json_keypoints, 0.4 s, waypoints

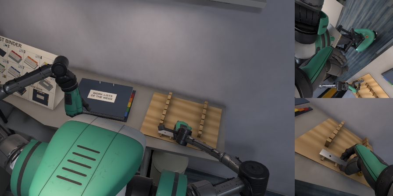R 494 -185 885, 5 12 -99, 100 -5 5, 17, tips 15 30 124, 24 61 126, 6 63 125, -10 40 61, -21 39 56. L 300 167 1199, 38 -43 -82, 91 2 42, 12, tips 15 -33 124, 21 -60 125, 4 -60 125, -12 -61 122, -27 -63 109. Base. Camera -248 -171 2050, 62 12 -77, 25 -97 5
{"right": {"points": [487.2, -200.4, 1003.9, 475.4, -184.5, 884.1, 512.1, -186.4, 885.9], "thumb": [14.7, 30.1, 124.3], "index": [23.6, 61.3, 125.7], "middle": [5.9, 62.6, 124.7], "ring": [-9.8, 39.8, 61.3], "little": [-20.7, 38.9, 55.5]}, "left": {"points": [254.1, 218.4, 1297.5, 314.3, 166.9, 1206.0, 285.4, 166.4, 1192.8], "thumb": [14.9, -33.4, 124.2], "index": [21.3, -60.3, 124.9], "middle": [3.6, -60.1, 124.9], "ring": [-12.1, -61.3, 121.9], "little": [-27.0, -62.5, 109.1]}, "base": [0.0, 0.0, 0.000]}

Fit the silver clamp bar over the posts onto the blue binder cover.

{"right": {"points": [487.1, -198.9, 1006.1, 482.4, -184.9, 886.4, 505.1, -186.1, 887.6], "thumb": [17.0, 48.2, 118.5], "index": [22.0, 50.7, 122.0], "middle": [5.7, 55.5, 122.6], "ring": [-9.8, 40.7, 57.4], "little": [-20.5, 39.0, 52.6]}, "left": {"points": [253.4, 218.5, 1297.5, 313.8, 167.0, 1206.1, 284.4, 166.5, 1192.6], "thumb": [14.3, -33.5, 123.7], "index": [21.3, -60.7, 125.7], "middle": [3.6, -60.0, 124.8], "ring": [-11.8, -61.8, 121.7], "little": [-26.9, -63.4, 109.2]}}
